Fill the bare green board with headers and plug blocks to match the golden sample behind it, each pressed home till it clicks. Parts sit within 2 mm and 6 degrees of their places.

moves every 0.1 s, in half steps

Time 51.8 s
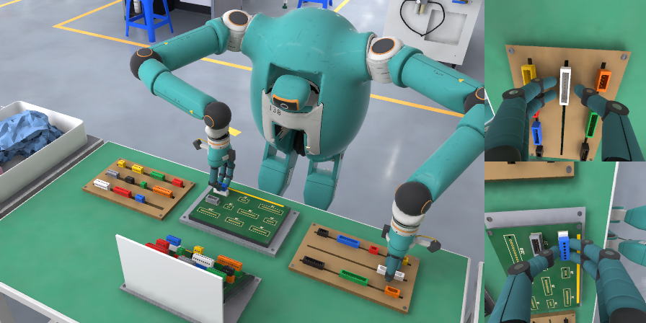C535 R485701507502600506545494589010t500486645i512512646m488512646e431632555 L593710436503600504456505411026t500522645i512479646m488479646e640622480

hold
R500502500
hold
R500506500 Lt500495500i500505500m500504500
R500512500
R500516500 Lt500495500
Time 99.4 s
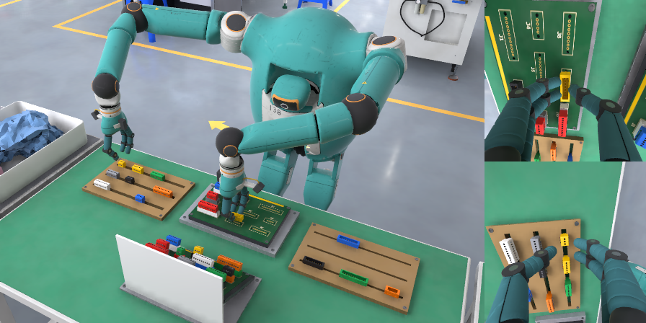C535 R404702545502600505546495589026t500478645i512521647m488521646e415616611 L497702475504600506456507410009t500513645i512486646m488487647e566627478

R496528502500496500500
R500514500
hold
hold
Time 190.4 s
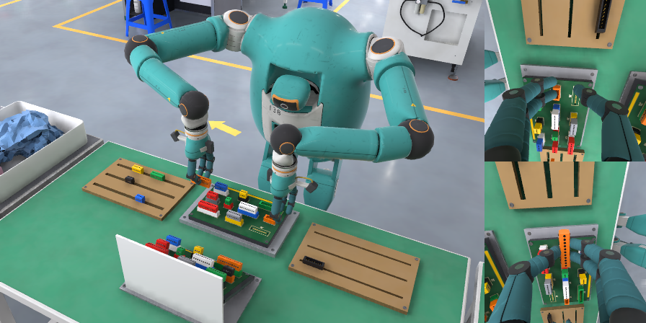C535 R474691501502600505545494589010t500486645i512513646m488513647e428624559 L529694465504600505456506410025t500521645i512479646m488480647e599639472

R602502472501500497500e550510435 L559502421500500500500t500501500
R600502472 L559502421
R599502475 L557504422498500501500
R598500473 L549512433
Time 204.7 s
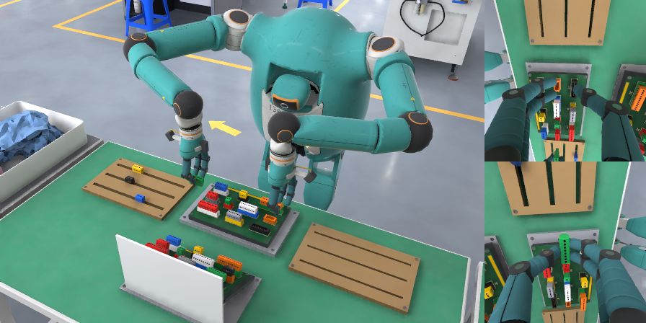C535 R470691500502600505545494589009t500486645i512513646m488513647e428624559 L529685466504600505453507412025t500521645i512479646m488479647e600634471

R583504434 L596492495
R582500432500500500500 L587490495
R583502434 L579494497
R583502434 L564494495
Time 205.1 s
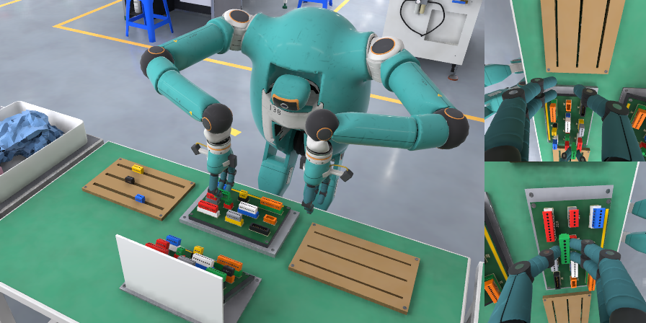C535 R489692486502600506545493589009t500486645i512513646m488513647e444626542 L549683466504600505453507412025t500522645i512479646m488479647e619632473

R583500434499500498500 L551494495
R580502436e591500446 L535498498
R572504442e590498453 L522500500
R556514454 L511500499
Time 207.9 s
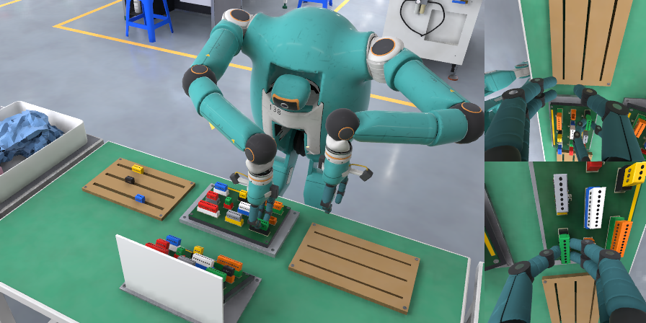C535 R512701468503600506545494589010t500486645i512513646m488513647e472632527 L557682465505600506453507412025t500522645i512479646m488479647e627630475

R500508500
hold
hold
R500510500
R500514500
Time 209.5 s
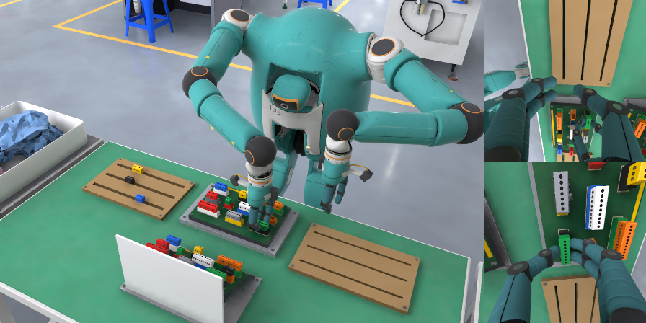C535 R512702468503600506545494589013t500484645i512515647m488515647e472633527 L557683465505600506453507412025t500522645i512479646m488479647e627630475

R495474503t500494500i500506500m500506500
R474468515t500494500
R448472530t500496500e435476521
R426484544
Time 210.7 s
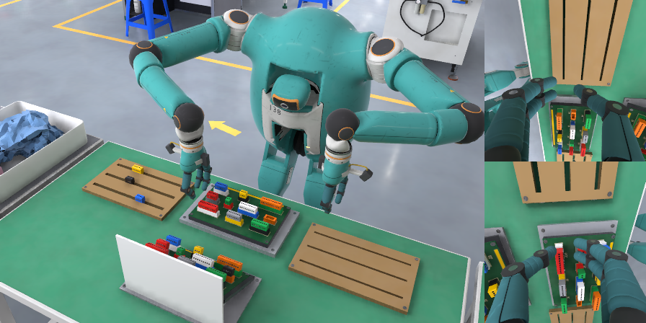C535 R466695494503600505545494589026t500478645i512521647m488521647e430626556 L557682465505600506453507412025t500522645i512479646m488479647e627630475

R410500552
R408502553e460484571
R410502552e465482569
R411500551501500502500e471486568
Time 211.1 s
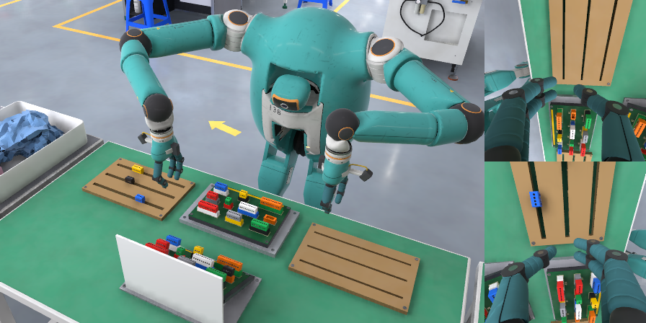C535 R446695506503600505545494589026t500478645i512521647m488521647e421623572 L557682465505600506453507412025t500522645i512479646m488479647e627630475

R410500552e476488568
R410500552498500501500e480486568
R410504552e484488562
R415506549
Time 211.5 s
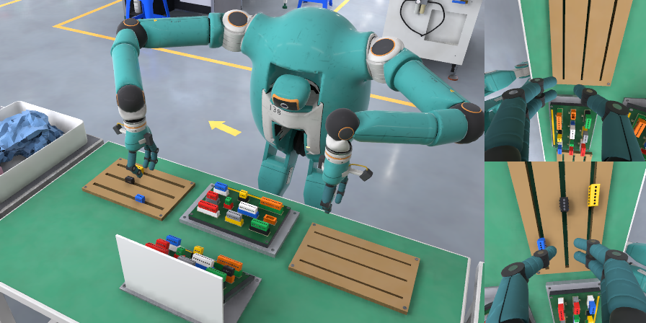C535 R426695517502600504545495589026t500478645i512521647m488521647e416621587 L557682465505600506453507412025t500522645i512479646m488479647e627630475

R426514544
R449526528
R476540514
R492538506
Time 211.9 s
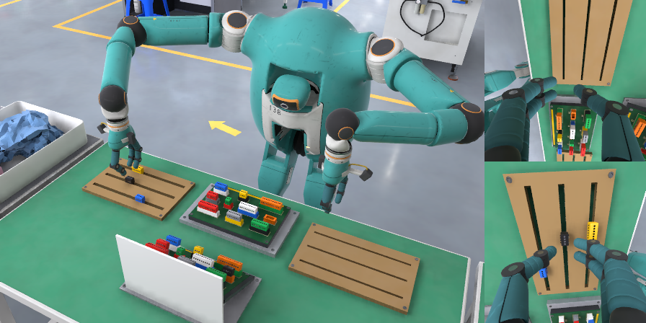C535 R415700524502600504545495589026t500478645i512521647m488521647e415622593 L557682465505600506453507412025t500522645i512479646m488479647e627630475

R496526502
R500512500
R502504499
hold
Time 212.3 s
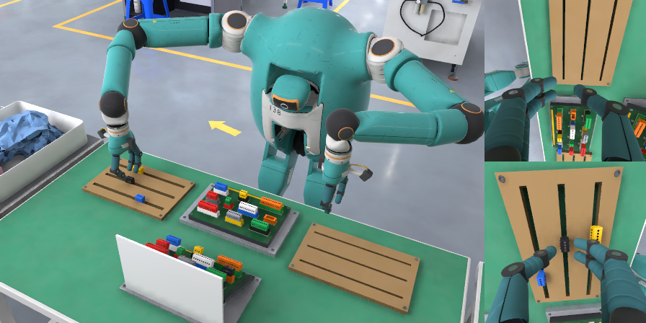C535 R414704524502600504545495589026t500478645i512521647m488521647e415624593 L557682465505600506453507412025t500522645i512479646m488479647e627630475

hold
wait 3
R500502500
R501504502
R501508502
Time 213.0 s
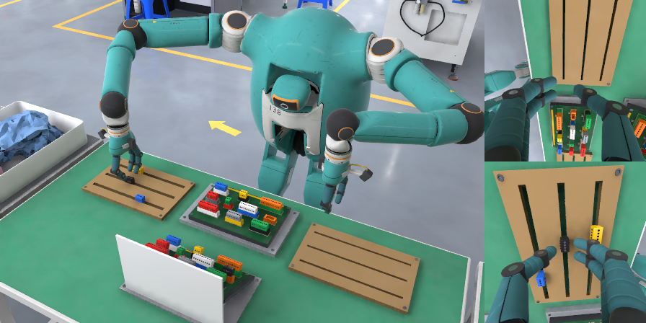C535 R414705524502600504545495589026t500478645i512521647m488521647e415624593 L557682465505600506453507412025t500522645i512479646m488479647e627630475

R500510500
R500510500
R500510500
R500510500
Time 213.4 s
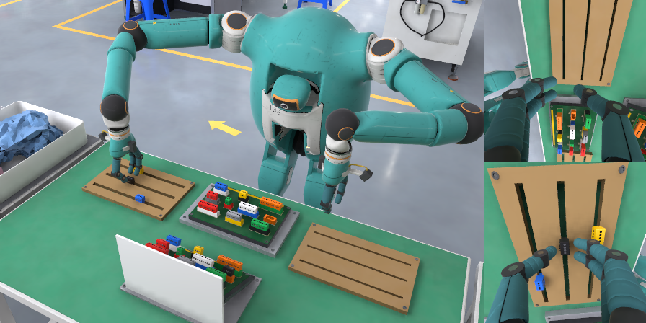C535 R414707524502600504545495589026t500478645i512521647m488521647e415625592 L557682465505600506453507412025t500522645i512479646m488479647e627630475

R500510500
R500508500
R500508500
R500508500
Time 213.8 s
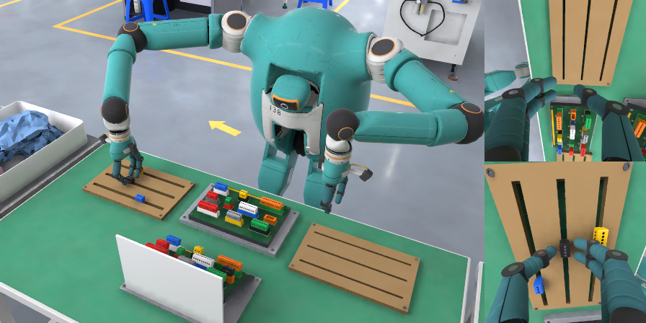C535 R414709524502600504545495589026t500478645i512521647m488521647e415626592 L557682465505600506453507412025t500522645i512479646m488479647e627630475

hold
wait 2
Rt500504500i500495500m500495500
hold
Rt500504500i500495500m500494500
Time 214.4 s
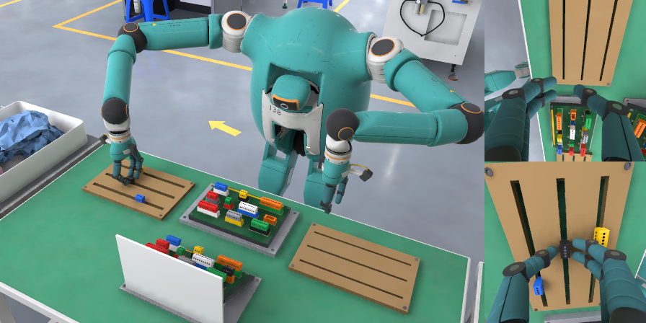C535 R414709524502600504545495589020t500481645i512518647m488518647e415626592 L557682465505600506453507412025t500522645i512479646m488479647e627630475

Rt500504500i500495500m500494500
Rt500504500i500495500m500494500
Rt500504500i500495500m500494500
Rt500499500i500499500m500499499
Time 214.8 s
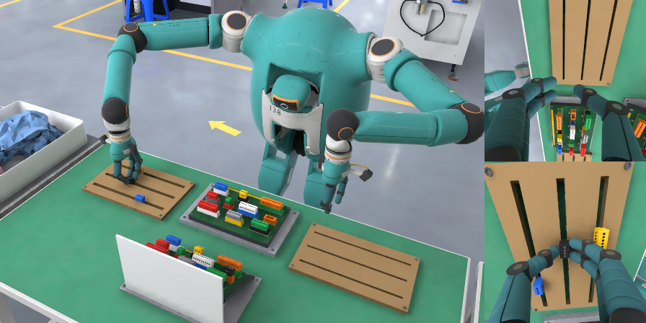C535 R415709524502600504545495589012t500484645i512514647m488513647e415626592 L557682465505600506453507412025t500522645i512479646m488479647e627630475

Rt500505498i500496498m500495498
Rt500512495i500491496m500490496
Rt500517493i500488495m500487495
Ri500489496
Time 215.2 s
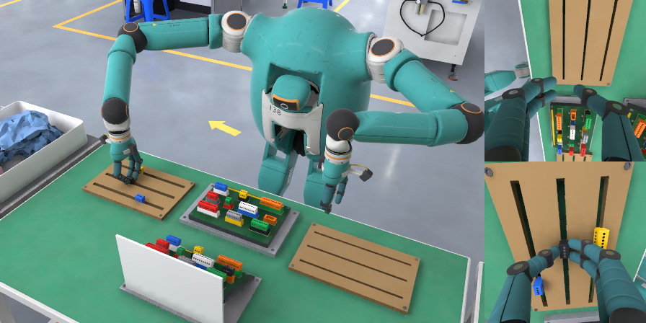C535 R414709524502600504545495589010t500485645i512512646m488512647e415626592 L557683465505600506453507412025t500522645i512479646m488479647e627630475

hold
Rm500487495
Ri500488495
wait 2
R500486500
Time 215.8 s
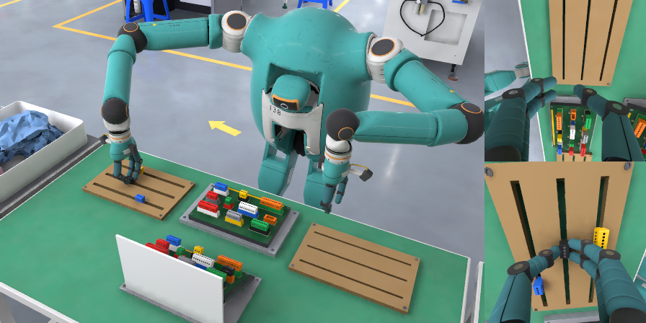C535 R415709524502600505545495589010t500485645i512512646m488512647e415626592 L557682465505600506453507412025t500522645i512479646m488479647e627630475

R500470500
R500446500
R505430497
R534436483e503468492
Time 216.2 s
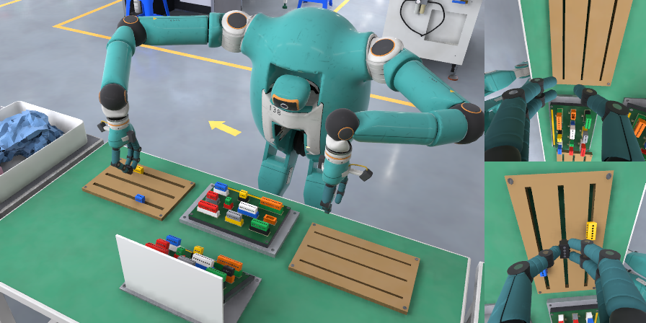C535 R416696523502600504545496589010t500485645i512512646m488512647e415621594 L557682465505600506453507412025t500522645i512479646m488479647e627630475

R565454470
R585474460
R591492459502500499500
R593500458
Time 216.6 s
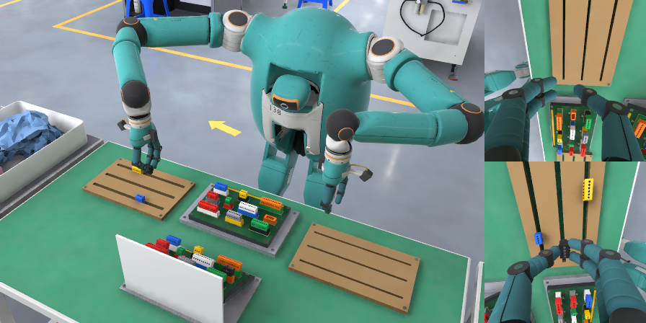C535 R435692515502600505545495589010t500485645i512512646m488512647e417620585 L557683465505600506453507412025t500522645i512479646m488479647e627630475

R593500458
R593500458502500499500e522506433
R595500457
R595500457
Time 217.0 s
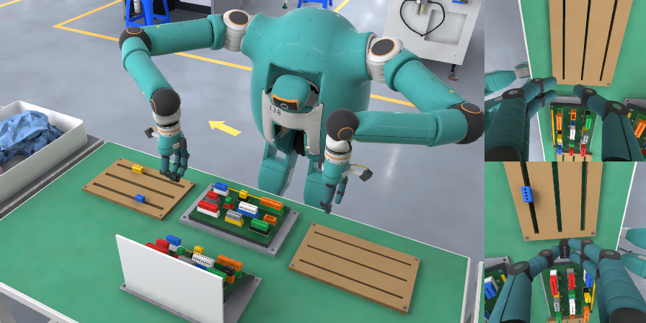C535 R455692506502600506545494589010t500485645i512512646m488512647e421622571 L557683465505600506453507412025t500522645i512479646m488479647e627630475

R593500458
R592500456
R593500458
R595500457e553504431
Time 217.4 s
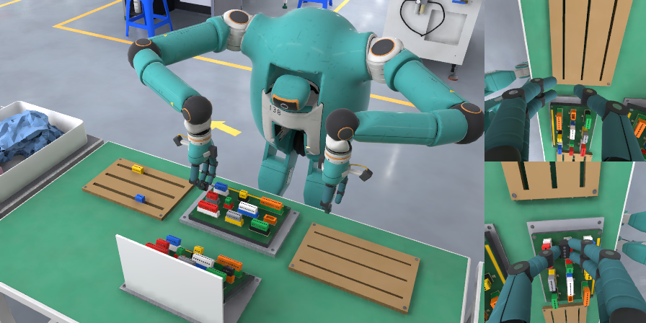C535 R476692496502600506545494589010t500485645i512512646m488512647e431625555 L557682465505600506453507412025t500522645i512479646m488479647e627630475

R595500457e560502432
R593500458501500497500e563504437
R593500458
R593500458
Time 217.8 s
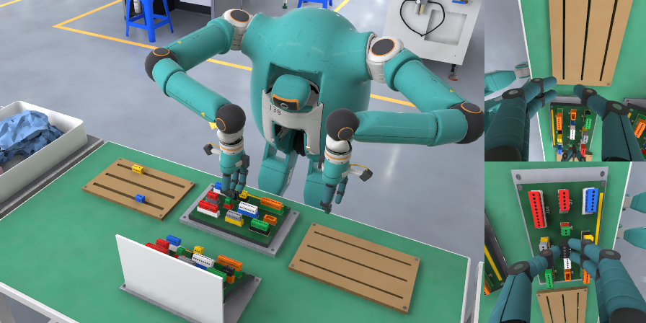C535 R497692487503600507545493589010t500485645i512512646m488512647e445626541 L557683465505600506453507412025t500522645i512479646m488479647e627630475

R591500459
R586500462
R579504465
R560514472
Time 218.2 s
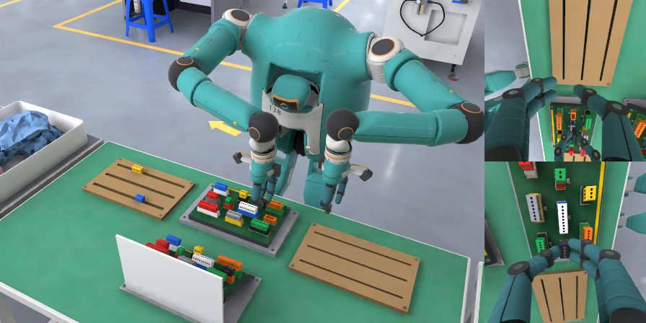C535 R515693478503600507545493589010t500485645i512512646m488512647e462628530 L557682465505600506453507412025t500522645i512479646m488479647e627630475

R540524482
R520526490
R505522497
R500514500
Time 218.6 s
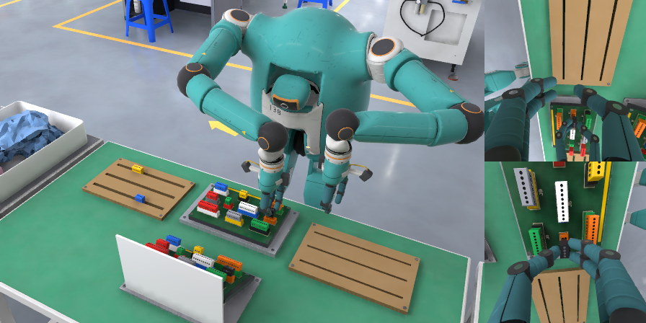C535 R519698477503600506545493589010t500485645i512512646m488512647e468631528 L557682465505600506453507412025t500522645i512479646m488479647e627630475

hold
hold
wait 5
R501502502
R499504503498500501500e497494499
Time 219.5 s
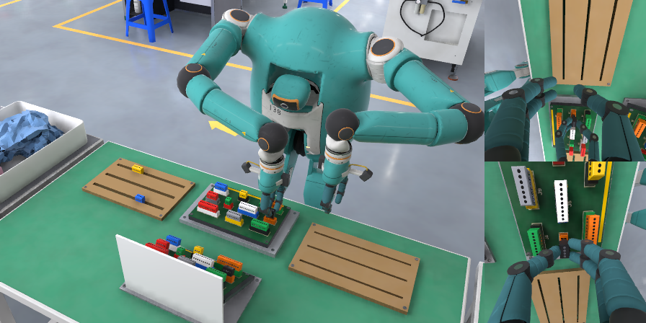C535 R519698477503600506545493589010t500485645i512512646m488512647e468632528 L557683465505600506453507412025t500522645i512479646m488479647e627630475

R499508503
R500510500
R500510500
R500512500
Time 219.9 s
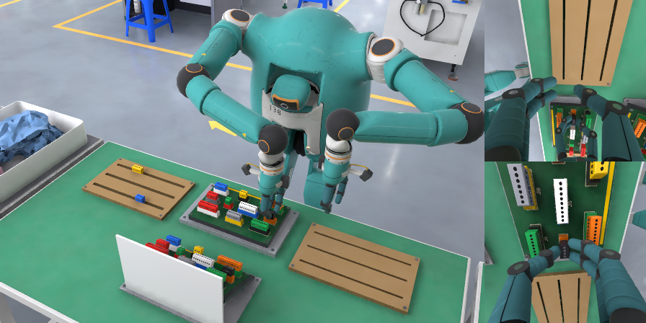C535 R519700477503600505545494589010t500485645i512512646m488512647e468632528 L557682465505600506453507412025t500522645i512479646m488479647e627630475

R500510500
R500508500
hold
hold
R500510500
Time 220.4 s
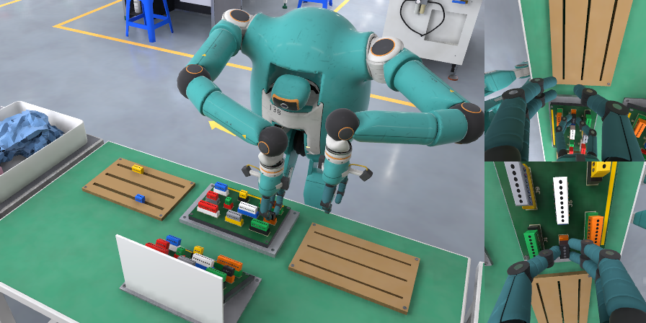C535 R519701477503600505545494589009t500486645i512512646m488512647e468632528 L557682465505600506453507412025t500522645i512479646m488479647e627630475

R500514500
R498518501
R498522501
R498522501
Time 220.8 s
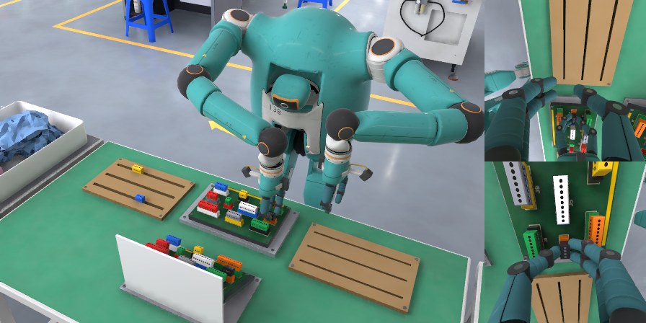C535 R519702477503600505545494589009t500486644i512513646m488512647e468633528 L557683465505600506453507412025t500522645i512479646m488479647e627630475

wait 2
R498512501t500507497i500494498m500493497
R498504501t500500501i500499500m500499500
R498502501t500499500i500501500m500501500
R500500500t500498500i500503500m500503500
